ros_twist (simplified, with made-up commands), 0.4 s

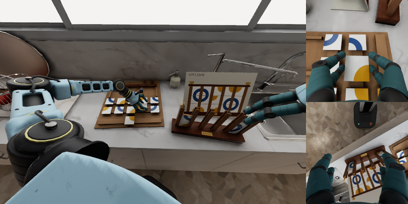R 379 -158 1307, 0 0 -100, 0 100 0, 112, tips 19 -66 131, 19 66 131, -19 66 131, -19 -66 131. L 465 325 990, 34 -50 -79, -83 -55 -1, 51, tips 18 33 131, 19 -33 131, -19 -36 132, -19 36 131. Base. Head 32 49. Camera 120 42 1532, 56 34 -75, 52 -85 0

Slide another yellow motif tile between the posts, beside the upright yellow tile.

right_twist: {linear: {x: 0.000, y: 0.000, z: 0.000}, angular: {x: 0.00, y: 0.00, z: 0.00}}
right_gripper: {position: 0.112}
right_thumb: {thumb_x: 0.000, thumb_y: 0.000, thumb_z: 0.000}
right_index: {index_x: 0.000, index_y: 0.000, index_z: 0.000}
right_middle: {middle_x: 0.000, middle_y: 0.000, middle_z: 0.000}
right_ring: {ring_x: 0.000, ring_y: 0.000, ring_z: 0.000}
left_twist: {linear: {x: 0.004, y: -0.012, z: 0.011}, angular: {x: 0.02, y: -0.03, z: 0.00}}
left_gripper: {position: 0.051}
left_thumb: {thumb_x: 0.000, thumb_y: 0.000, thumb_z: 0.000}
left_index: {index_x: 0.000, index_y: 0.000, index_z: 0.000}
left_middle: {middle_x: 0.000, middle_y: 0.008, middle_z: -0.003}
left_ring: {ring_x: 0.000, ring_y: -0.007, ring_z: -0.001}
cmd_vel: {linear: {x: 0.000, y: 0.000}, angular: {z: 0.000}}
head: {pan: 0.00, tilt: 0.00}
